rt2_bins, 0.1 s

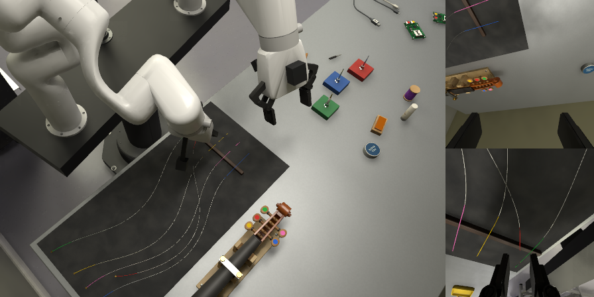R 479 -220 75, -13 33 -94, -93 -36 0, 26. L 668 -127 234, 46 -21 -87, 42 91 0, 89. Camera 768 -605 890, -22 42 -88, 83 55 5

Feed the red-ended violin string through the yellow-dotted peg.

0 128 128 126 128 128 128 181 128 128 128 128 128 128 0
